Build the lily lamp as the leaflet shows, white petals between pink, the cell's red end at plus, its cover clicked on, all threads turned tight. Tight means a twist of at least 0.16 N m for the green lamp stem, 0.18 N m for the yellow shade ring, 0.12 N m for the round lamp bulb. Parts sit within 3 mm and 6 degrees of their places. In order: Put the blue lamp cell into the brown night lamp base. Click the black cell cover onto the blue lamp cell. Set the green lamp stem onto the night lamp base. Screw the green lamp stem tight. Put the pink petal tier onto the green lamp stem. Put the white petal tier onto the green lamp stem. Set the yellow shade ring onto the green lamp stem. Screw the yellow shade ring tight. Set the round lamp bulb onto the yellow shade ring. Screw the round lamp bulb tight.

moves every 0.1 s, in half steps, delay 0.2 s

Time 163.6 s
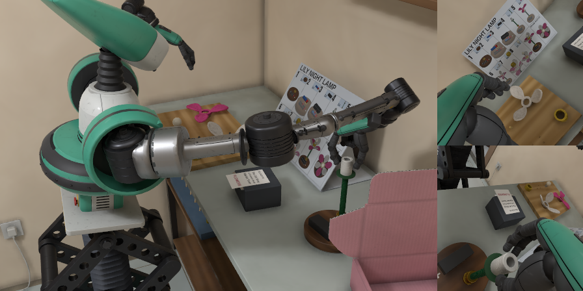C529 R575659513500600501421500562034t515522624i523571625m506571625r490540566l479540559e522617469 L458630620500600500400500495096t515512623i521394624m504394625r487393622l472396602e390648644

Rt500502500i500499500m501498500
Rt500507500i500493500m501496500
Rt500509500i500491500m500496500
Rt500504500i500496500m500495500
Rt500499500i500496500m500495500
Rt500498500i500501500
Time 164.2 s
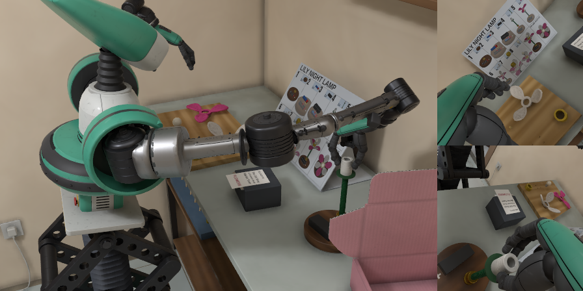C529 R575659513500600500422500562025t515527624i524566625m507568625r490540566l479540559e522617468 L458630620500600500400500495096t515512623i521394624m504394625r487393622l472396602e390648644

Rt501506499i500498500m500499500
Rt501513497i499495499m499497498r500500497l500500498
R500500500500502500500t502518495i499492498m499494497
R500500500500518500500t501516495m500493496r500500497l501500497
R498500501500540500500t501516496i499492498m500492497r500500497
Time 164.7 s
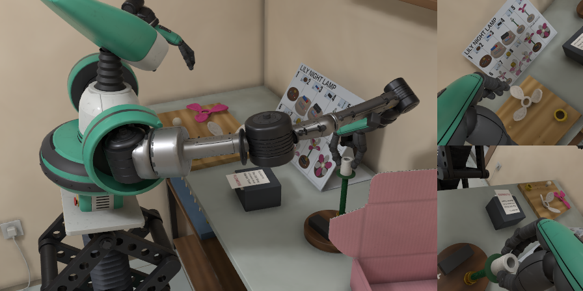C529 R575659513500600500422500562021t515528624i523563625m506565625r490540565l479540559e522617468 L458630620500600500400500495096t515512623i521394624m504394625r487393622l472396602e390648644

R498500501499568498500l501501498e484498402
R499502503499590498500r500500497l500500498
R499502503501608497500r500500497l500500498e460490376
R501504502502616499500
R501504502502614499500t502517495r500501497l500501498
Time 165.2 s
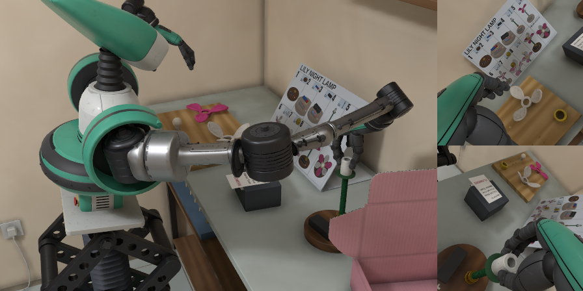C529 R575659513500600499454501589019t515529624i524562625m506564625r490540561l479540555e519617452 L458630619500600500400500495096t515512623i521394624m504394625r487393622l472396602e390648644

R501504504501610497500e457482428
R503504503501606497500
R503504503501602497500t503517495r499501499l500501498
R505504502499602498500e487470494
R505504502499602498500
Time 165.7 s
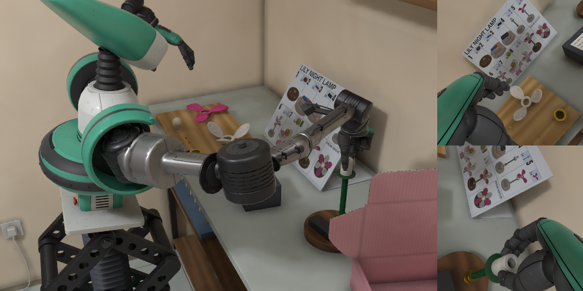C529 R575658513500600500546500589019t514529624i524561625m506564625r490541557l479541552e508613431 L458630619500600500400500495096t515512623i521394624m504394625r487393622l472396602e389648643

R507504502497604499500r500502499e508462529
R506504500497610499500
R506504500497616499500e529456575
R508504499497620497500
R508504499497620497500e534468605
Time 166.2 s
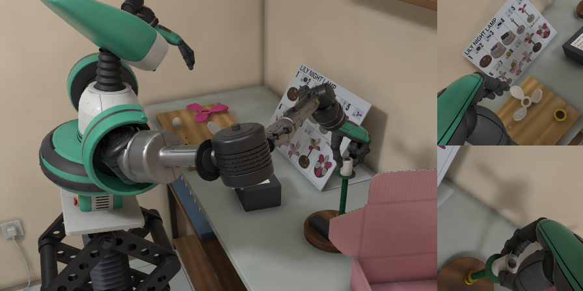C529 R575659514499600501599501511019t514529624i523561625m506564625r490543556l478542551e510603438 L458630619500600500400500495096t515512623i521394624m504394625r487393622l472396602e390648644

R508504497497620499500e532480612
R508502497497620499500
R506502498496616501500t505517495m500493498
R503504497496608501500
R503502497498588501500e514520580
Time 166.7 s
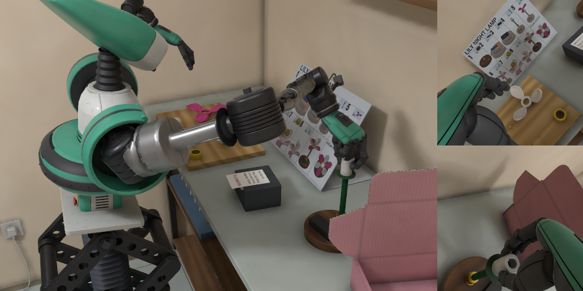C529 R576659514501600502569501428019t513529624i523561625m506564625r490543556l478542551e516599458 L458630620500600500400500495096t515512623i521394624m504394625r487393622l472396602e390648644

R503502497498564501500
R502502499498536501500
hold
hold
Rt506517495i499494497
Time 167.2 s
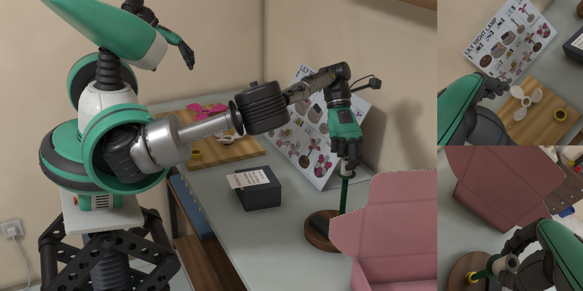C529 R576659513500600501510501401019t513529624i523561625m506565625r490543556l478542551e519603474 L458630620500600500400500495096t515512623i521394624m504394625r487393622l472396602e389648643

hold
Rt503509498i499497499m500496499
R503498497t499500500i500500501m500499500
Rt499499500i500501501m500501500
Rt499499500i500501500m500502500
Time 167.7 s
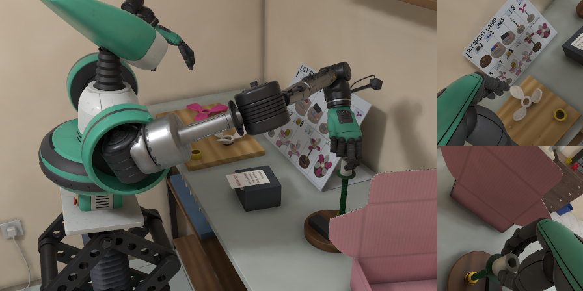C529 R576659513501600501509501400019t514529624i523561625m506565625r490543556l478542551e519603475 L458630620500600500400500495096t515512623i521394624m504394625r487393622l472396602e390648643

R500498500498494501500t500499500i500502500m500503500
R496498501498484501500t501498500i500503500m500503500
R496498499500464500500t501494500i500508500m500505500r500498504l500499503
R497500499501438502500t502495500r500499503
R499500498501414502500t501498500r500498507l501498506e484474427
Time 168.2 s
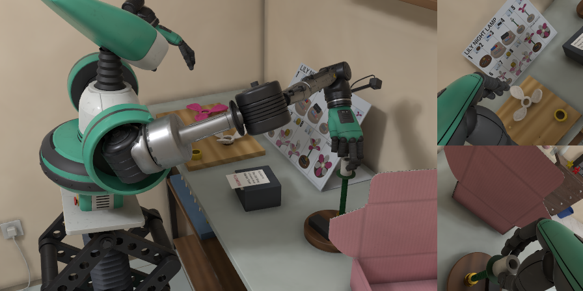C529 R576659513500600500516500401026t513526624i523564625m507568625r490543556l478542551e519602472 L459630620500600500400500495096t515512623i521394624m504394625r487393622l472396602e390648643

R500500500500398500500t501500500i500502500r500500504l500499503
R498500501500390500500r500500504
R498500501501386502500r500500502l500500502
R499498498501386502500r500500502e469516396
R499500498501388502500
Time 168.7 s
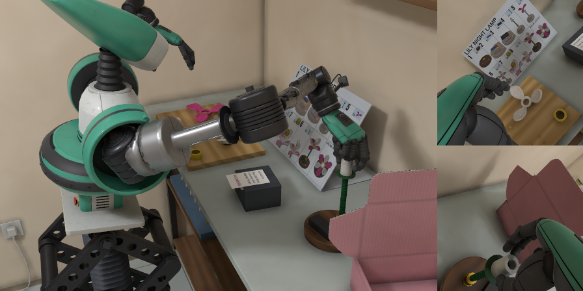C529 R576659513500600500577500436034t515522624i523571625m507572625r490542562l478540556e515599456 L458630620500600500400500495096t515512623i521394624m504394625r487393622l472396602e390648644

R498500501501388502500r500500502l501500502
R498502501501386502500r500499501e473538431
R499500498503390501500r500499501
R501498497503396501500r500499501
R501500497503400501500
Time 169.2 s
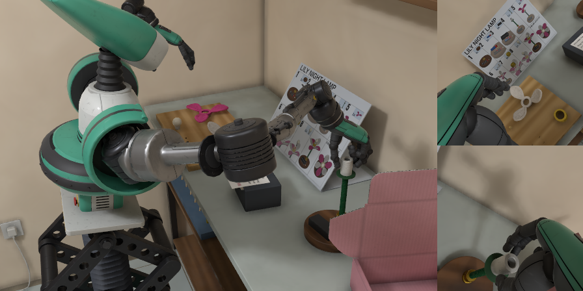C529 R575659514499600499596501528034t515522624i523571625m507572625r490541565l479539559e508606434 L458630619500600500400500495096t515512623i521394624m504394625r487393622l472396602e390648644

R502500499503400503500
R502500499503400503500
R502500499503396503500
R500500500501390504500
R501500502501386504500
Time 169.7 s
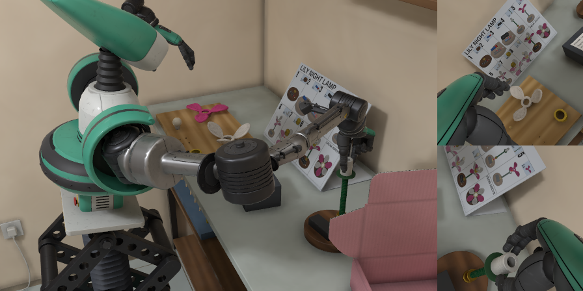C529 R576659513500600499540501592034t515522624i523571625m506572625r490540566l479539559e509614432 L458630619500600500400500495096t515512623i521394624m504394625r487393622l472396602e390648644

R501498502501386502500
R501498502501394502500
R498498501499406503500e530498625
R496500501499430503500
R498498501499454503500
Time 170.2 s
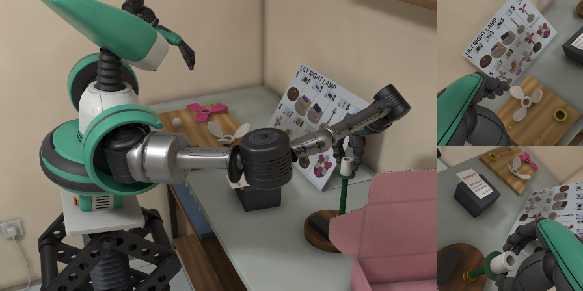C529 R576659513501600501449500586034t515522624i523571625m507572625r490540566l479539559e520618454 L459630620500600500400500495096t515512623i521394624m504394625r487393622l472396602e390648644

R497498499499478503500
R499498498498492501500
hold
hold
hold
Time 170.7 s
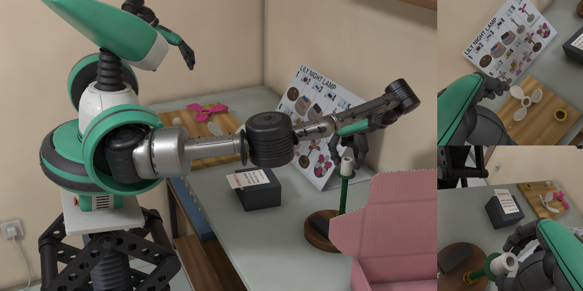C529 R576659513500600501422499562034t515522624i523571625m507572625r490540566l479539559e522618469 L459630620500600500400500495096t515512623i521394624m504394625r487393622l472396602e390648644

Rt500505500i500495500m500495500
hold
Rt500505500i500495500m500495500
Rt500505500i500495500m500495500
Rt500505500m500495500
Rt500502499i500499499m500499499
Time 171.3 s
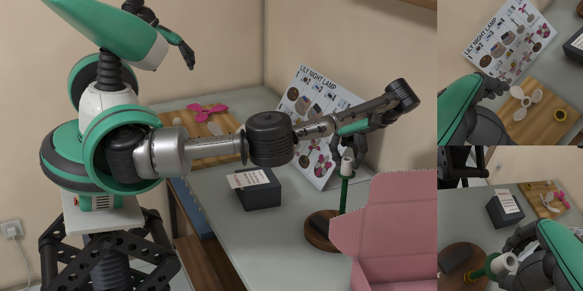C529 R576659513500600500422500562025t515527624i523566625m506567625r490540566l479539559e522618470 L458630620500600500400500495096t515512623i521394624m504394625r487393622l472396602e390648644

Rt501508498i500497499m500497498r500500498l500500499
Rt501513496i499494498m499495497r500500497l500500497
R500500500500508500500t501515495i499493498m499493497
R500500500500528500500t501515496i499492498m499492498r500500497e495490457
R500500500499554498500r500500497l501501498
R499502498499580498500t502516496m500492498l501501498
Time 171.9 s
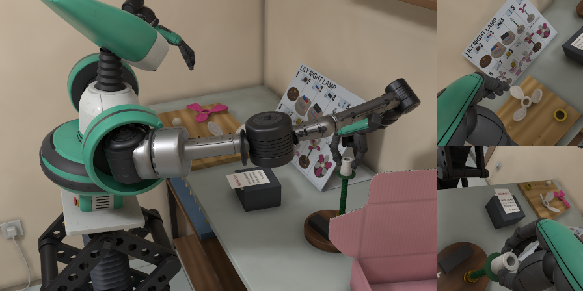C529 R576659513500600500423500563020t515530624i524564625m506565625r490540564l479540557e522618469 L459630620500600500400500495096t515512623i521394624m504394625r487393622l472396602e390648644

R497502499501600497500i498492498m500492497r500500497l501501498
R498502501502614499500l500500498e454496374
R500504500502616499500t503516495r500501497l500500498
R500504500501614497500e452482415
R500504500501608497500r500501498l500501498
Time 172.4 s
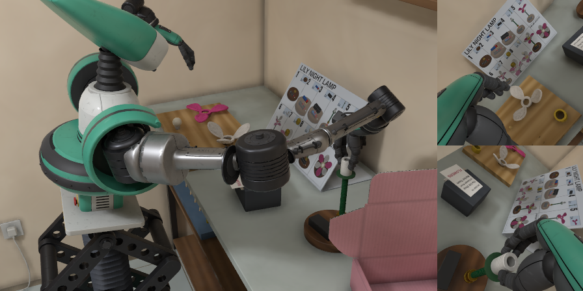C529 R576659513500600499481501598019t514530624i524563625m506564625r490540560l479541554e516616443 L458630619500600500400500495096t515512623i521394624m504394625r487393622l472396602e390648644

R501504502501604497500
R501504502499602498500r499501498e479468482
R501504502499602498500
R503504501499602498500
R503504501499606498500
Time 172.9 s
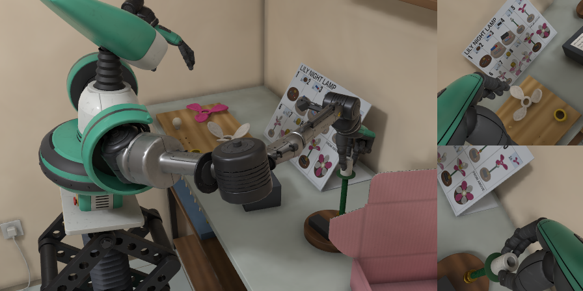C529 R575659513500600500567500574019t514530624i524563625m506564625r490541557l479541552e507611430 L458630619500600500400500495096t515512623i521394624m504394625r487393622l472396602e390648643

R503504501497612499500e524458561
R504504501497618499500
R504504501497620499500
R504502501497620499500e533472609
R504502501496620499500
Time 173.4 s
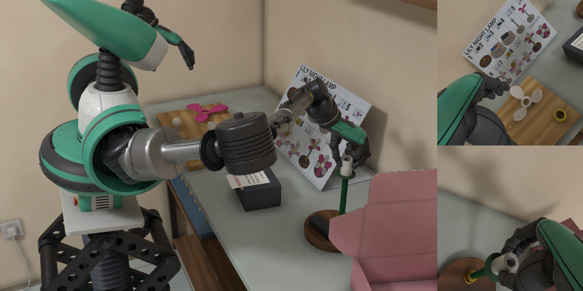C529 R575659513499600502600501491019t514530624i524563625m506564625r490542556l478541551e510602440 L458630619500600500400500495096t515512623i521394624m504394625r487393622l472396602e390648644

R504502501496618499500
R503502501497612499500
R502502499497598499500e514518586
R502502499498576501500t506517495r500501499
R503502501498550501500
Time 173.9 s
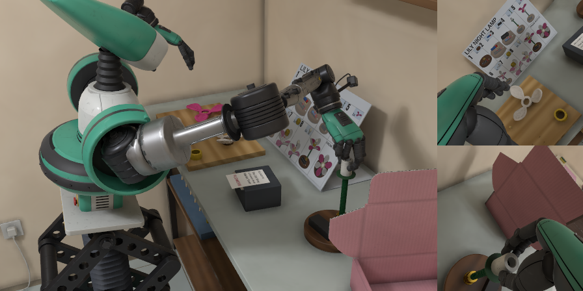C529 R575659514500600501546501411019t513529624i523563625m506564625r490542556l478541551e518600465 L458630620500600500400500495096t515512623i521394624m504394625r487393622l472396602e390648644

R503502501498524501500
hold
R502502499
hold
Rt504512497i499494498m500494498
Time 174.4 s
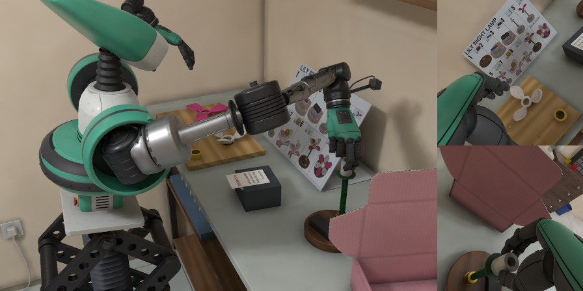C529 R575660513500600500509500400019t514530624i524563625m506565625r490542556l478541551e519603475 L458630619500600500400500495096t515512623i521394624m504394625r487393622l472396602e390648644

R502500499t501504499i500498499m500498499
R502498499t500499500i500501500m500501500
Rt500499500i500501500m500501500
R503498501500498500500t500498500i500502500m500502500
R500498500500490500500t500498500i500503500m500502500
R499498498501476502500t501495500i500506500m500505500r500499501l500499501
R499500498501448502500r500497503l500499504
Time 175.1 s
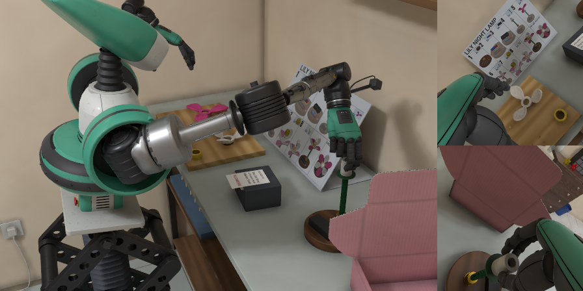C529 R576659513500600500509500400024t513527624i524564625m505567625r490542556l478542551e519603475 L459630620500600500400500495096t515512623i521394624m504394625r487393622l472396602e390648644

R500500500500424500500i500504500m501503500r500498506l500499503e489476440
R499500498500404500500t501499500r500499504l501499506
R497498499500394500500r500500503
R497500499501388502500r500501504l501499504e476500398
R500500500501386502500r500500504l500500502
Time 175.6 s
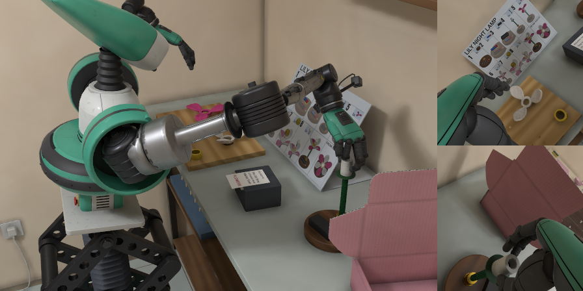C529 R576659513500600500555500417034t514523624i524571625m506571625r490540561l478540555e517599463 L459630620500600500400500495096t515512623i521394624m504394625r487393622l472396602e390648643

R500502500501386502500r500501503
R497502499501388502500r500500502l500500501e467530408
R497500499501388502500
R500500500503388501500
R502500499503392501500
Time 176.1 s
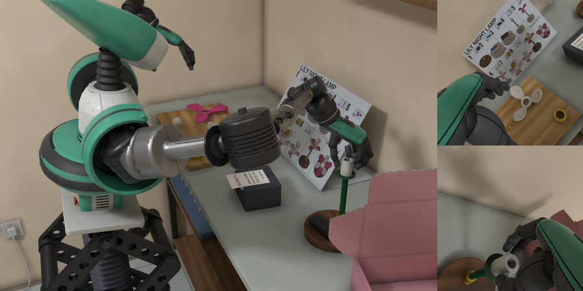C529 R575660513499600499600501499034t515522624i524571625m506571625r490541565l478540559e510603439 L459630619500600500400500495096t515512623i521394624m504394625r487393622l472396602e390648644

R501500497503398501500e494530479
R501500497503400501500
R500498500503402503500e520546514 Le500502500
R500500500501398504500
R500502500501392504500
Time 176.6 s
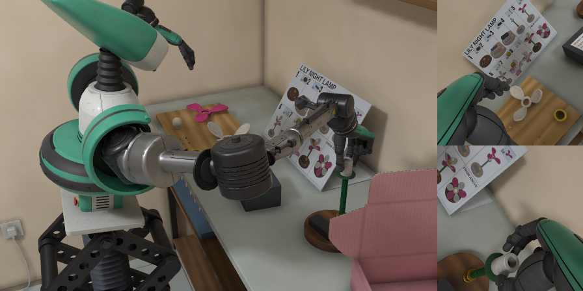C529 R575659513501600499561500579034t515522624i524571625m506571625r490540566l478539560e507611430 L458630619500600500400500495096t515512623i521394624m504394625r487393622l472396602e390648644

R503500501503388503500
R500500500501386504500
R500498500501390502500
R498498501501398502500e537494625
R499498503499416503500
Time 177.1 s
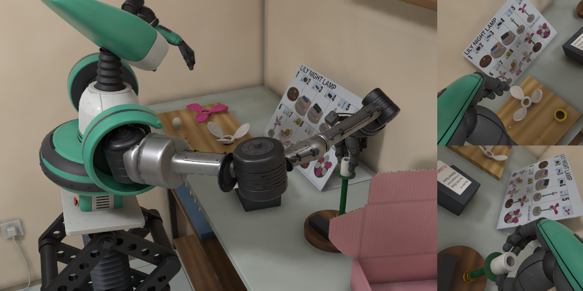C529 R576659513501600500475500597034t515523624i524571625m506571625r490540566l478539560e517619445 L459630619500600500400500495096t515512623i521394624m504394625r487393622l472396602e390648644

R498498501499442503500
R498498501499468503500
R499498498498486501500
hold
hold
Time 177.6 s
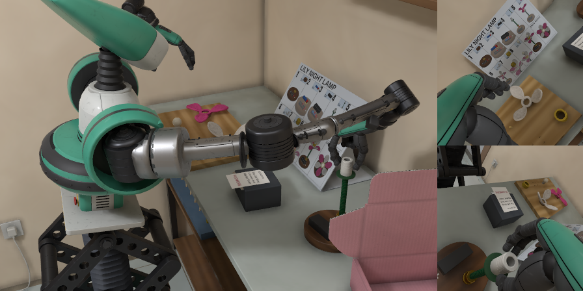C529 R576659513500600501423499563034t515523624i524571625m506571625r490540566l478539560e522619468 L459630620500600500400500495096t515512623i521394624m504394625r487393622l472396602e390648644

hold
Rt500502500i500499500m500497500
Rt500505500i500496500m500495500
Rm500495500
Rt500504500i500496500m500495500
Rt500504500i500496500m500495500
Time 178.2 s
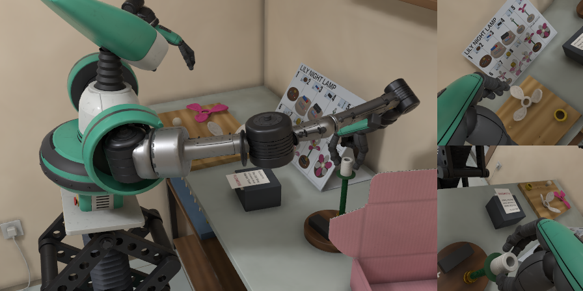C529 R576659513500600500421500562030t515524624i524570625m506569625r490540566l478539560e522618469 L458630620500600500400500495096t515512623i521394624m504394625r487393622l472396602e390648644

Ri500496500
Rt501500500i500501500m500499499
Rt501506498i499499499m500496498r500500499l500500499
Rt501513496i499496498m500493497r500500497l501500497
Rt501517495i499492498m499491497
R498500501500502500500r500500497
R498500501500518500500t501513497i499495499m499492497r500500497l501500497
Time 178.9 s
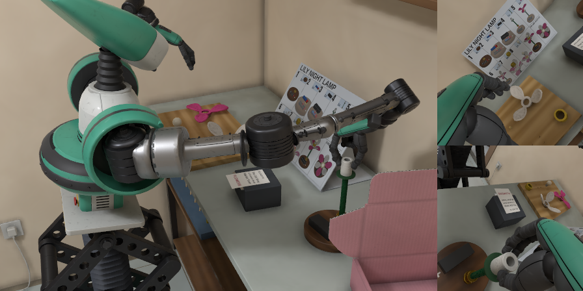C529 R576659513500600500421500562021t515529624i523565625m507565625r490540563l479539558e522618469 L459630620500600500400500495096t515512623i521394624m504394625r487393622l472396602e390648644

R500500500500540500500t501510498i499497500m500494498
R500502500500568500500t501511497i499497499r500500497e484496404
R500502500499592498500r500501497l500500498
R497502499499608498500t501512497i499495499l500500498
R498504501502614499500t502514496i499494498m500493497r500501497l500500498e451494382
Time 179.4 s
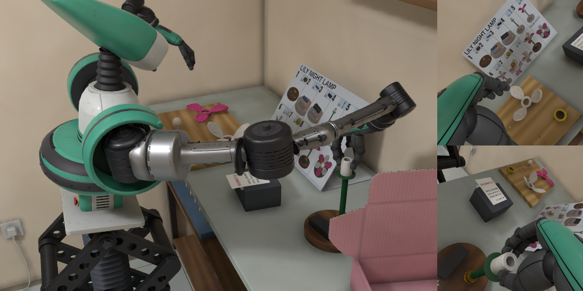C529 R576659513500600499446501584020t515529624i524564625m506563625r490540560l479539555e521618459 L459630620500600500400500495096t515512623i521394624m504394625r487393622l472396602e390648644

R500504500502614499500t503516495l500501498
R500504500501612497500r499501498
R501504502501608497500
R501504502501602497500r499502499l500501499e472474470
R501504502499600498500
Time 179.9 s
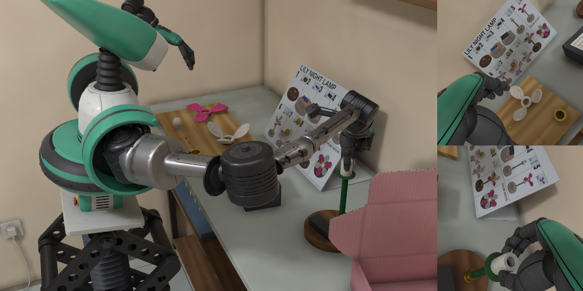C529 R575659513500600499538501593020t514529624i524564624m506563625r490541556l479540552e510616433 L458630619500600500400500495096t515512623i521394624m504394625r487393622l472396602e390648644

R503504501499602498500
R503504501499604498500
R503504501499610498500e521466548
R504504501497616499500
R504502501497618497500e535458591
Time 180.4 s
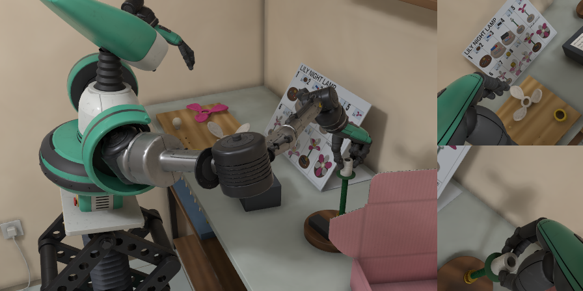C529 R575659513499600501595500531020t513530624i524564624m506564625r490543556l478541551e507610431 L458630619500600500400500495096t515512623i521394624m504394625r487393622l472396602e390648644

R504502501497620499500
R504502501497620499500
R506502500496620499500e531494616
R504502501496614499500
R504502499497606499500t505516496i499494499e518508602
